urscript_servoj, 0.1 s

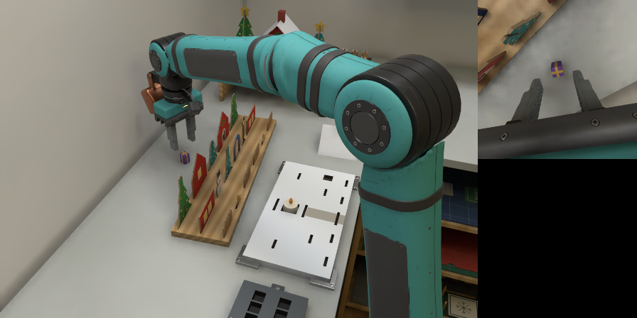R joints 1 10 96 0 74 -7, 748 -15 888, 0 -1 -100, -10 99 -1, 44. Camera -29 444 1497, 62 -51 -60, -64 -77 -1
servoj([0.0199, 0.1674, 1.6749, -0.0052, 1.2954, -0.1222])
rq_move(153)

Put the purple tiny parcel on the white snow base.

servoj([0.0209, 0.1675, 1.6811, -0.0044, 1.2863, -0.1238])
